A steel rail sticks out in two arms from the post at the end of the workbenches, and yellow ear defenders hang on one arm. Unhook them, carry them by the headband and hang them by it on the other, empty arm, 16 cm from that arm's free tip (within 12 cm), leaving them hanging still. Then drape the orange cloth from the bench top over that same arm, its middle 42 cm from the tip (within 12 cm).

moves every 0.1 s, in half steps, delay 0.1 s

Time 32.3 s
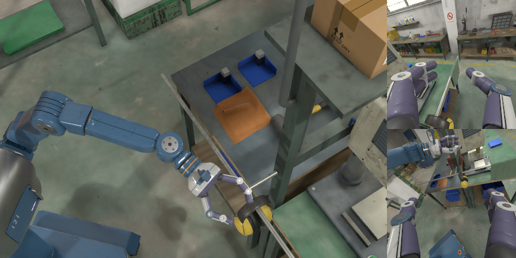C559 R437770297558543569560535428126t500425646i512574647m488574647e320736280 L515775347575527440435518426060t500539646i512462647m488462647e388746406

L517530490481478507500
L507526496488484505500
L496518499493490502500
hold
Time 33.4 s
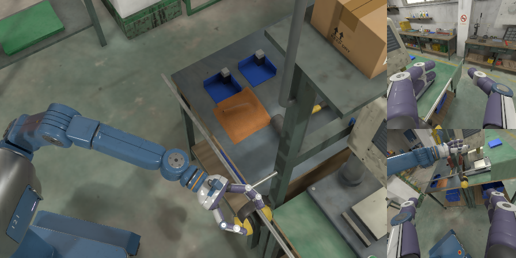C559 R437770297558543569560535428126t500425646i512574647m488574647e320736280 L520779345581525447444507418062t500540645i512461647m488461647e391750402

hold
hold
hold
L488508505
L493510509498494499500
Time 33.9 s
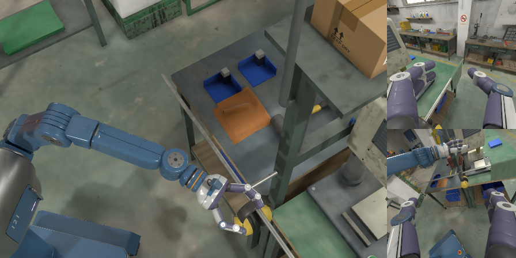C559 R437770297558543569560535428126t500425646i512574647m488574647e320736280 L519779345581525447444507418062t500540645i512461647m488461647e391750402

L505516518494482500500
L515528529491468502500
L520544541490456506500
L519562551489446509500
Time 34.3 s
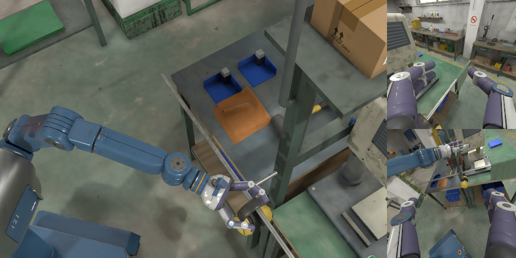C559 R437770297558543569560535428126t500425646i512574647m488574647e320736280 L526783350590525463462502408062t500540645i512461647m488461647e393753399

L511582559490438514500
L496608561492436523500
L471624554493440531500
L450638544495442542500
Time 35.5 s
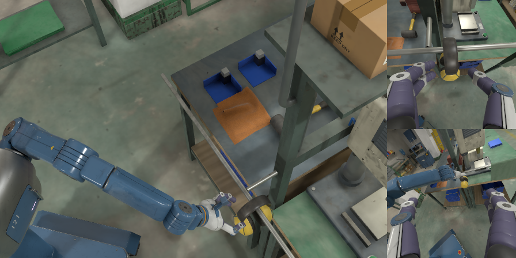C559 R437770297558543569560535428126t500425646i512574647m488574647e320736280 L512833366565570528539501408062t500540645i512461647m488461647e398770386

hold
hold
L488510507t500499500i500501500m500501500
L497526512502500499500t500495500i500505500m500505500
L508544515504500493500
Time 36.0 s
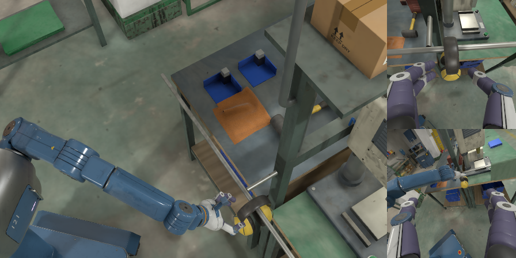C559 R437770297558543569560535428126t500425646i512574647m488574647e320736280 L513836367566569529539501408057t500538645i512463647m488463647e399771386

L518560519505500489500t500495500i500505500m500505500
L521562522505502489500t500495500i500505500m500505500
L515558521507502489500t500495500i500505500m500505500
L507546519507500491500t500495500i500505500m500505500
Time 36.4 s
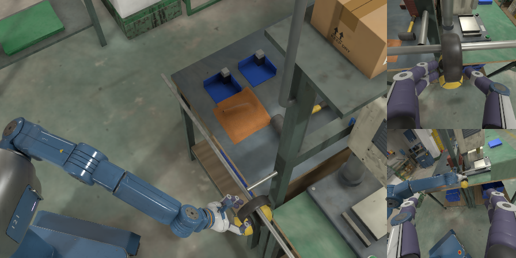C559 R437770297558543569560535428126t500425646i512574647m488574647e320736280 L519845369571563531539501408047t500533645i512468647m488468647e404779387

L496528513504500495500t500495500i500505500m500505500
Lt500495500i500505500m500505500
Lt500495500i500505500m500505500
Lt500495500i500505500m500505500
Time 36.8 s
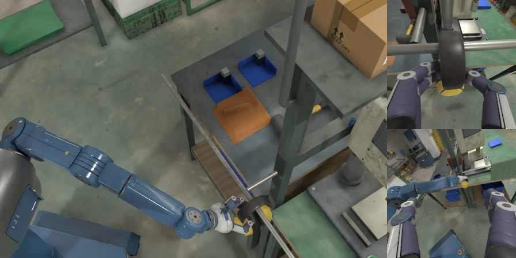C559 R437770297558543569560535428126t500425646i512574647m488574647e320736280 L521847370573561531539501408036t500527645i512474647m488474647e405782387

Lt500495500i500505500m500505500
Lt500495500i500505500m500505500
Lt500495500i500505500m500505500
Lt500495500i500505500m500505500
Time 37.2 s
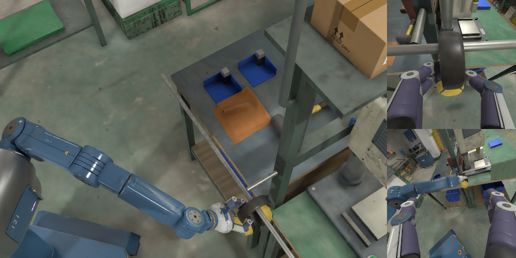C559 R437770297558543569560535428126t500425646i512574647m488574647e320736280 L521847370573561531539500408022t500520645i512480647m488481647e405782387

Lt500495500i500505500m500505500
Lt500495500i500505500m500505500
Lt500495500i500505500m500505500
Lt500495500i500505500m500505500
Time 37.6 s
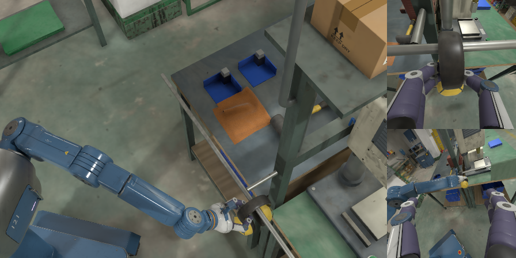C559 R437770297558543569560535428126t500425646i512574647m488574647e320736280 L521847370573561531539500408011t500514645i512486647m488486647e405782387

Lt500495500i500505500m500505500
Lt500495500i500505500m500505500
R494498498500500500500 Lt500495500i500506500m500506500
L481510509t500495500i500506500m500506500
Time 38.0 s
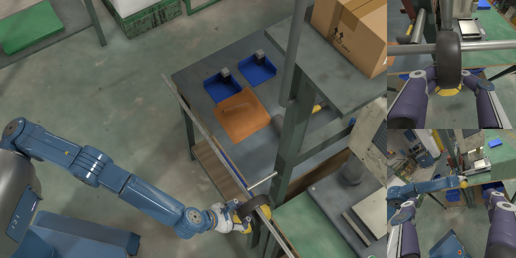C559 R437770297558543569560535428126t500425646i512574647m488574647e320736280 L521847370573561531539500408000t500509646i512492647m488492647e405782387

L481496509504498501500t500496498i500503498m500504498
L481480509504496499500t500490495i500507496m500508496
L482468512505494497500t500485491i500511494m500511494
R494498500 L485466519505494497500t500489494i500508496m500508496
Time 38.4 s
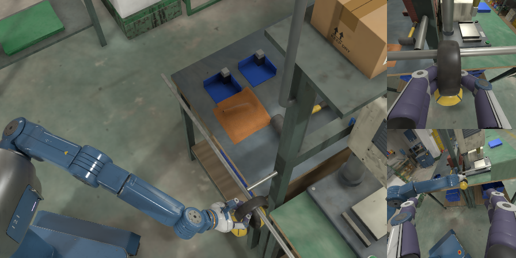C559 R437770297558543569560535428126t500425646i512574647m488574647e320736280 L522842370574558534541500409000t500504643i512496645m488496645e405781387

L489470526505494497500i500508496
L494472536506494500500t500489494i500508497m500509496
L492488535506494502500t500487492i500510495m500511494
L489494532506496502500t500485491i500512494m500512493
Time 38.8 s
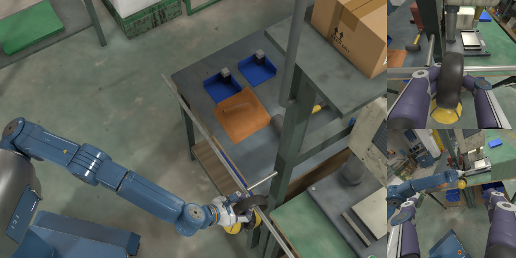C559 R437770297558543569560535428126t500425646i512574647m488574647e320736280 L525833374575555538545501411000t500503643i512497644m488497644e405781388

L481506524t500484490i500513493m500513493
Lt500484490i500514493m500513493
L474518512
Lt500484491
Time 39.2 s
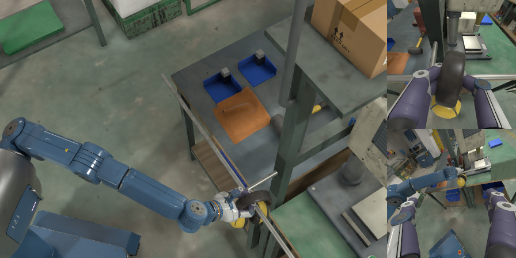C559 R437770297558543569560535428126t500425646i512574647m488574647e320736280 L526830375575554539545501411000t500502642i512498644m488498644e406781389

hold
L473522513503498503500
L474514520508492494500
L475506524512486485500
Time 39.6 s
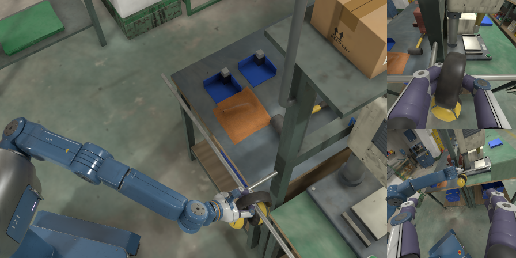C559 R437770297558543569560535428126t500425646i512574647m488574647e320736280 L526830375576551541547500412000t500501642i512498644m488498644e406781388

L478498521514488481500m500514493
L477494515513492483500t500483489
L479490509512496485500
L479484502512500487500i500514493
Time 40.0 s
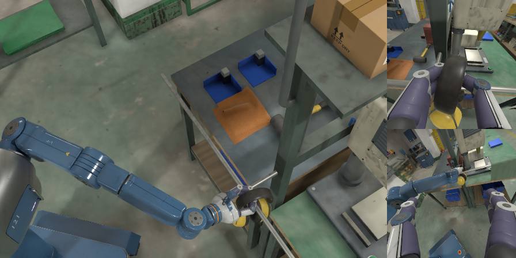C559 R437770297558543569560535428126t500425646i512574647m488574647e320736280 L527824376580536549553498415000t500501642i512498644m488498644e406784386

L475476499511502489500
L474468497511502491500t500483490
L472462496508502492500
L471454498506502493500
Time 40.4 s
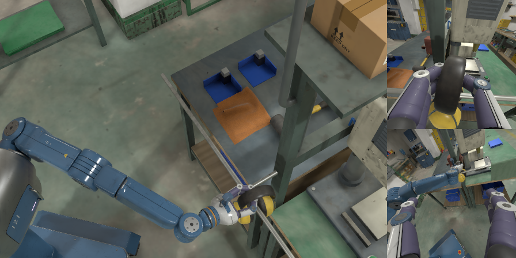C559 R437770297557543569560535428126t500425646i512574647m488574647e320736280 L527813373583524550552497415000t500501642i512498644m488498644e404782384

L471446509504500499500
L471440521503498505500
L471442546501494513500
L468446570499490518500
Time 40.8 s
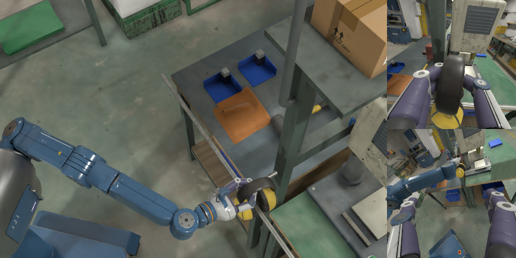C559 R437770297558543569560535428126t500425646i512574647m488574647e320736280 L525799375582524551554497416000t500501642i512498644m488498644e401775385

L462458591496486524500
L457470602493486525500
L450478607489488524500
L447482610487490523500
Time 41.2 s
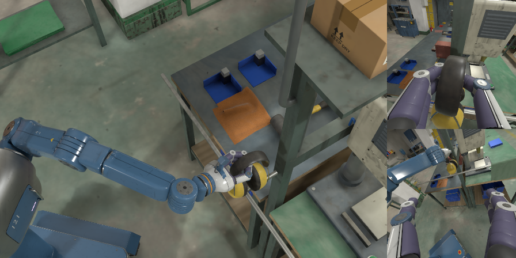C559 R437770297557543569560535428126t500425646i512574647m488574647e320736280 L520787394574537556561498421000t500501642i512498644m488498644e397761394

L443488609488492520500
L443494611491492516500
L441500608492494512500
L444498605493496509500
